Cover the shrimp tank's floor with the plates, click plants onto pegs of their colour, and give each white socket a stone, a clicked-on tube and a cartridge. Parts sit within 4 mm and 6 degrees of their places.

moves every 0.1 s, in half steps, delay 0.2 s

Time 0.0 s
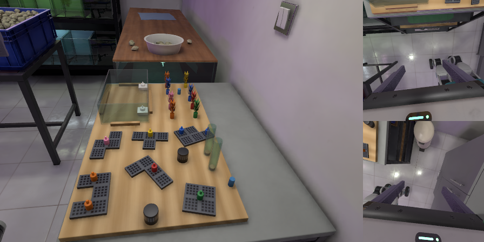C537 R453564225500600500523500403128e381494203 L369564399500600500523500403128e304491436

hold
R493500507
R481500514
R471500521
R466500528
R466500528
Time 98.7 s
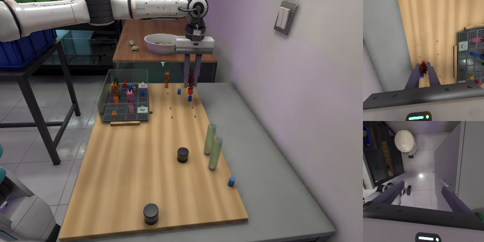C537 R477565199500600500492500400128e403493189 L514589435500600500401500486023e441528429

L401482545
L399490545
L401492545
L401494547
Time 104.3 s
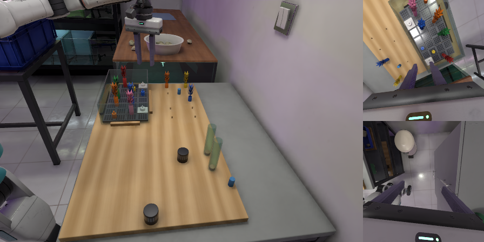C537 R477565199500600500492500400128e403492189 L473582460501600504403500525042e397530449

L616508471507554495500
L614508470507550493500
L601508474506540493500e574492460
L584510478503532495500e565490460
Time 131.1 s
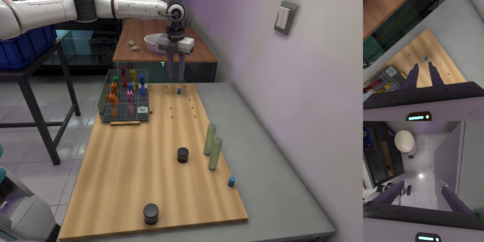C537 R477564199500600500492500400128e403492189 L503597460505599513593500463033e424529441

L504526503
L500512500500500498500
L500504500
hold
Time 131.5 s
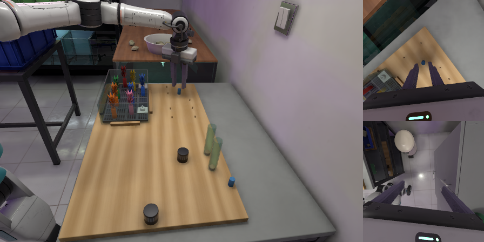C537 R477565199500600500492500400128e403492189 L506605460505599513593500462033e429532438

hold
hold
L500518500
L500534502
L500530502
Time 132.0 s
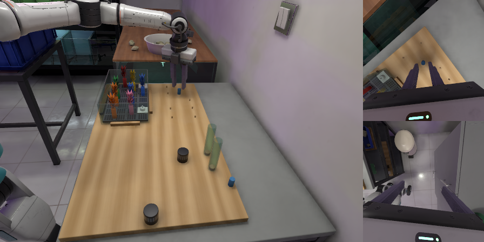C537 R477565199500600500492500400128e403492189 L506606460506599513593500462033e428532439

L500518500500500500467
L500510500
L500506500
hold
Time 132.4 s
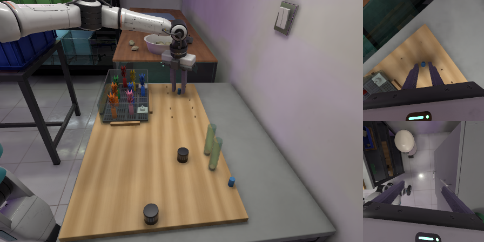C537 R477564199500600500492500400128e403492189 L506612460505599513593500462033e429534438

hold
hold
hold
hold
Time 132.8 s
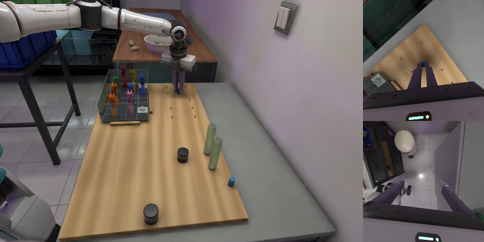C537 R477565199500600500492500400128e403492189 L506612460505599513593500462013e429534438

L498476500
L496450501
L485430503500502500500
L473422505500504500500
L451424510500508500500
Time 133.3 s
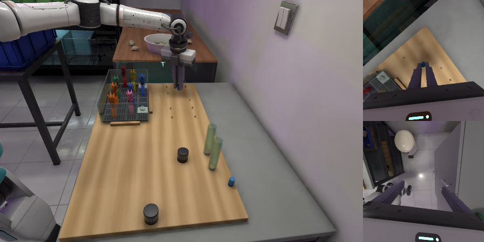C537 R477565199500600500492500400128e403492189 L505605461506599513593500462013e428532439

L432432515500512502500
L419444516500514502500
L413456517500518502500
L407466518498520502500
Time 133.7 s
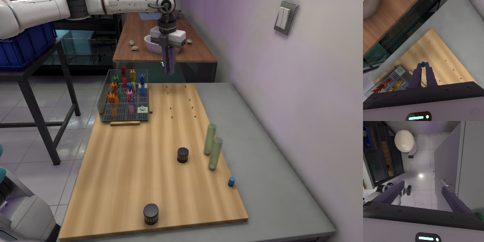C537 R477565199500600500492500400128e403492189 L493589463507599513590500456013e416529445

L407474518498518502500
L417492518500516502500
L430514514500512502500e432516502
L453542509500508502500e451514498
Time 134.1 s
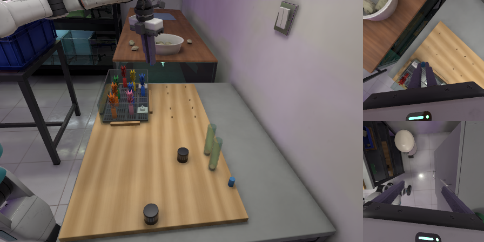C537 R477564200500600500492500400128e403492189 L473582467509599512583499444013e396530450

L476560505e470510498
L491566502e484504499
L498562500
L500546500
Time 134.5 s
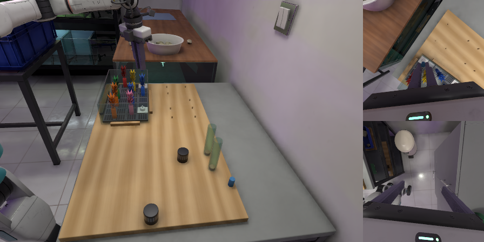C537 R477564200500600500492500400128e403493189 L464592468508599511580500440013e385533450

L500530500
L500514500
L500504500
hold
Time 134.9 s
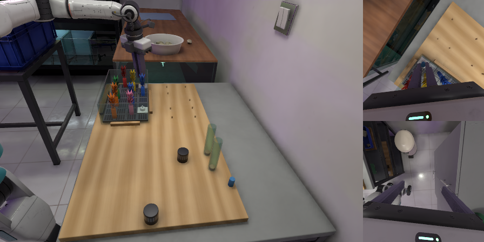C537 R477565199500600500492500400128e403492189 L464601468508599511580500440013e384533450

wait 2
L500508500
L500516500
L500516500
L500510500
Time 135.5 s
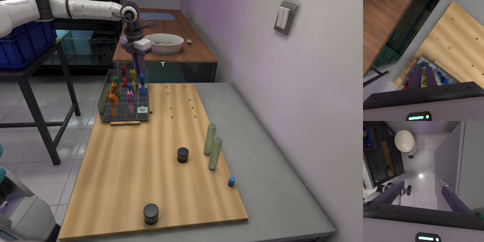C537 R477565199500600500492500400128e403492189 L464602468508599511580500440013e384533450

L502504498
hold
L500500500
hold
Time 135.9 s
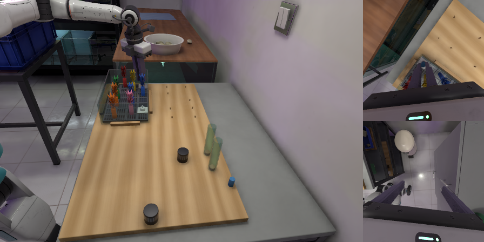C537 R477564199500600500492500400128e403492189 L464604468508599511580500440013e384533450

hold
L500506500
L500510500500500500510
L500506500500500500506
L500502500
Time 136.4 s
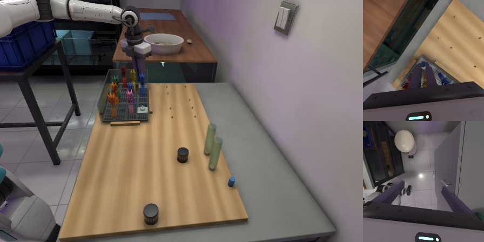C537 R477565199500600500492500400128e403492189 L464605468508599511580500440013e384533450

hold
hold
hold
L500496500
L500474500
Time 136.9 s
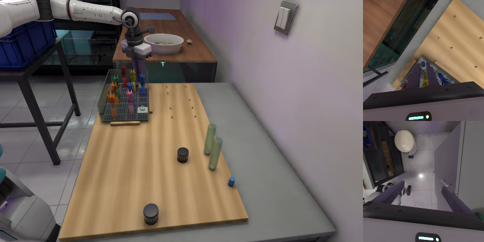C537 R477565199500600500492500400128e403492189 L464606468508599511580500440019e384533450

L500450500
L500426498
L504414493
L515422475500502500500
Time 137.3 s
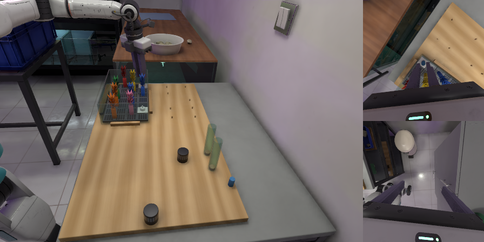C537 R477565199500600500492500400128e403492189 L464598468508599511580500440019e384533450

L528440455500504500514
L540462433500506500500
L550480414502508498500
L554492407502508498500
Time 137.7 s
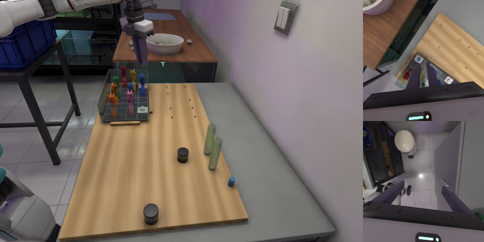C537 R477565199500600500492500400128e403492189 L468582461509599511579500438019e387532450

L556498407500510498500
L556498407500512498500
L554498407500512498500
Re498500500 L554498407500512498500e569484482
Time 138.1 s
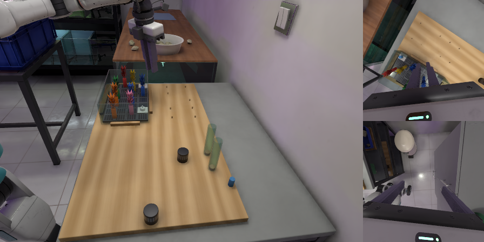C537 R477565199500600500492500400128e403492189 L480581441511599512574500433019e399530449

L556498407502512498500e575480475
L556496407502512498500e574482470
L556500407500512498500
L555498409501512496500
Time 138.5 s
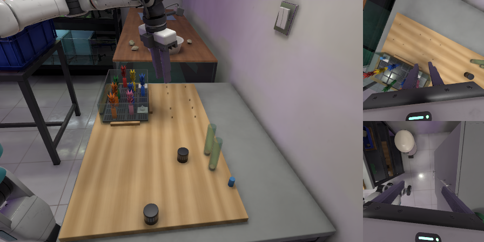C537 R477564199500600500492500400128e403492189 L493580420513598513567501426033e415526445

L554498407501514496500
L554498407501514496500
L556498407501514496500
L556498407501512496500
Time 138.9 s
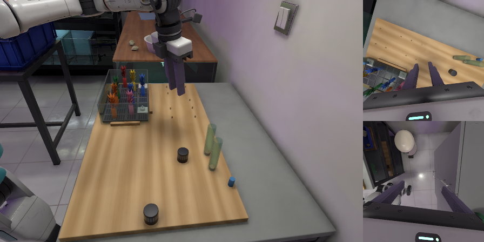C537 R477564200500600500492500400128e403493189 L505580400516598513560501420033e432524436

L556498407501512496500
L556498407501512496500
L556498407501512496500
L554498407501512496500e549490418
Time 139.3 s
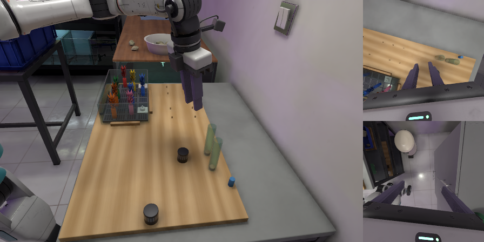C537 R477564199500600500492500400128e403493189 L518579380519597512552500415033e447522422

L554498407501512496500e544490413
L556502407501510496500e540496406
L553514409500510498500
L547528420500508498500
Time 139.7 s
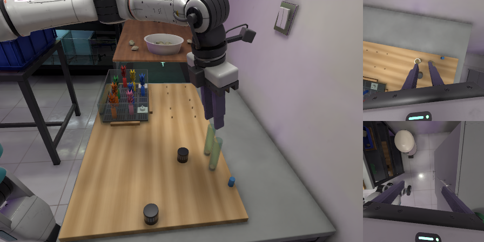C537 R477564199500600500492500400128e403492189 L530579359522597511544500410033e458521404

L540544435501506496500
L530560455
L520572473498502498500
L511576488
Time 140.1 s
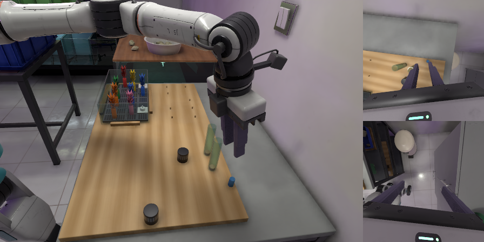C537 R477565199500600500492500400128e403492189 L540586342523597511540501408033e464523383

L503570496
L500552500
L500534502
L500518500
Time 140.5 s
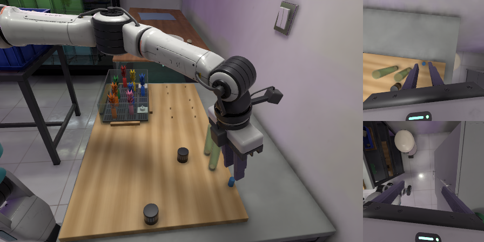C537 R477564200500600500492500400128e403492189 L541602340523597510539500408033e465531378

hold
L500500500
hold
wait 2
L500518500
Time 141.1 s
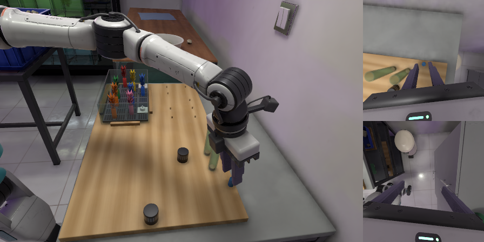C537 R477565199500600500492500400128e403492189 L541605340524597510539500408033e465534378

L502534500
L502530498
L500518500500500500467
L498510500
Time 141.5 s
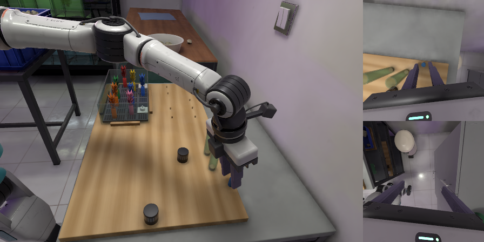C537 R477565199500600500492500400128e403492189 L542610340524597510539500408033e465536378

L500506500
hold
hold
hold
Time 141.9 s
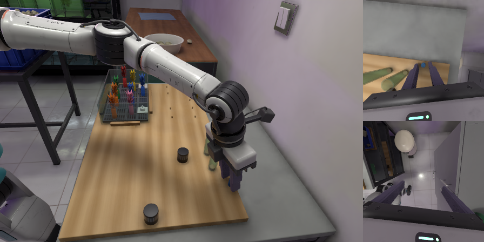C537 R477565200500600500492500400128e403492189 L542612340524597510539500408026e465537377

hold
hold
L500476500
L500448500
L500422500
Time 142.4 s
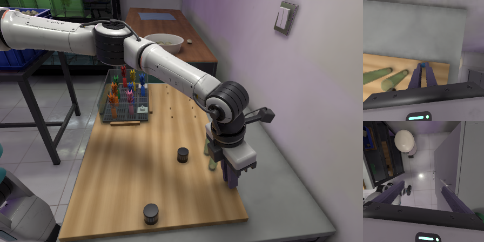C537 R477565199500600500492500400128e403492189 L541612340524597510539500408013e465537377

L498408502
L494404507
L487412514
L476430528
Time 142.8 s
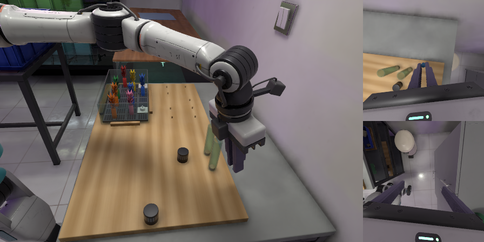C537 R477565199500600500492500400128e403492189 L541594340524597510539499408013e465529379

L463446543502498500500
L449464561502496500500
L438478571500496502500
L433494578500494502500
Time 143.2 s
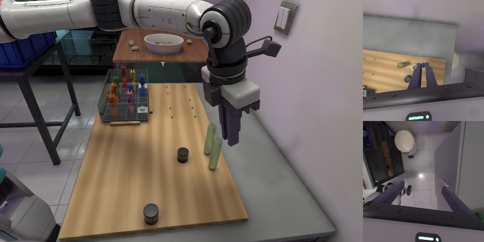C537 R477565199500600500492500400128e403492189 L535579347525596511540500408013e463521388

L431502580500494502500
L431506580500494502500
L430508582500494502500
L430508582502494502500
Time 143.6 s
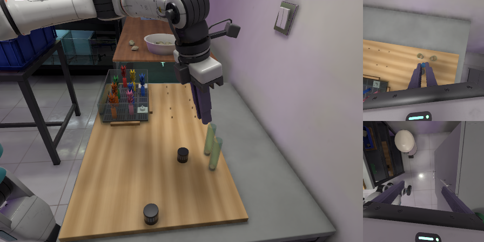C537 R477565199500600500492500400128e403492189 L520577364525596511543499410013e455520410

L431508580502494502500
L431508580500494502500
L431506580500494502500
L431506580500494502500
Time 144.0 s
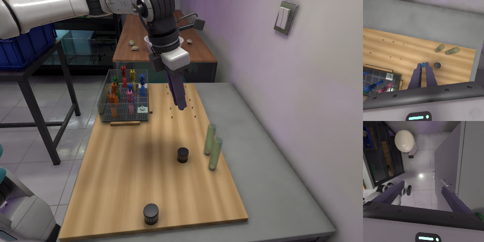C537 R477565199500600500492500400128e403492189 L504579382524596512547500412013e441522428

L431508580502494502500
L431508580502494502500
L433508580500494502500
L433512578500494502500
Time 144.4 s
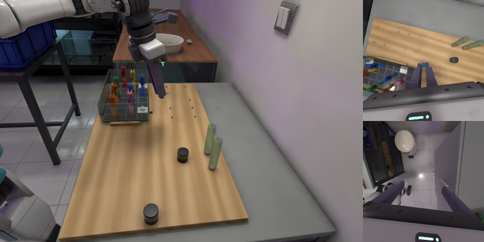C537 R477565199500600500492500400128e403492189 L489580399523596513551500414013e423525441

L436522573
L449540557
L465558540502498500500
L483564521
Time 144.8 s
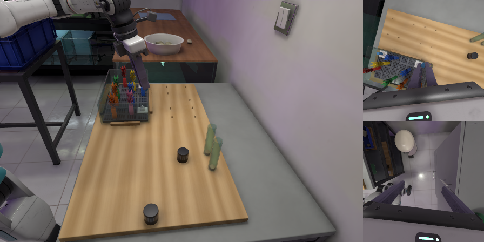C537 R477564200500600500492500400128e403492189 L474584415522597514554500416013e401530449

L494562509
L498548502
L500532500
L500516498
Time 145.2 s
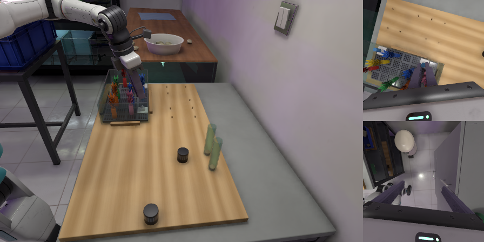C537 R477565199500600500492500400128e403492189 L471598420522597515554501416013e393531450

hold
L500500500
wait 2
L500508500
L502516500
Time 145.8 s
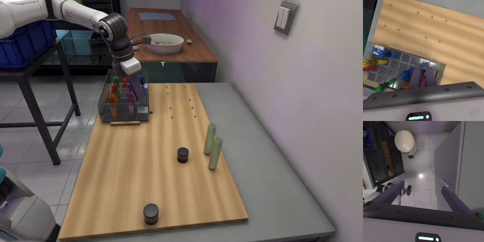C537 R477565199500600500492500400128e403492189 L471601419522596515554500416013e392531450

L502516500
L500512498
hold
hold
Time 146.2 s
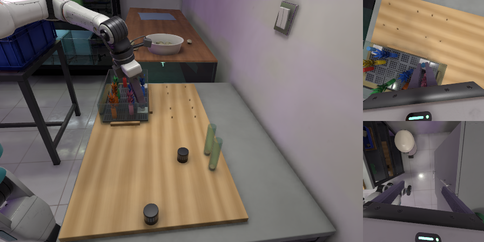C537 R477565199500600500492500400128e403492189 L471603420522596515554500416013e393531450

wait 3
L500504500
L500510500498500500511
hold
hold
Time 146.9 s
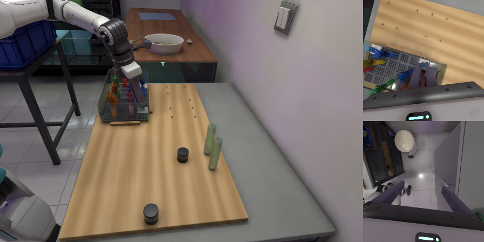C537 R477565199500600500492500400128e403492189 L471604419522596515554500416013e393531450

hold
L500496500
L500476502
L500454500
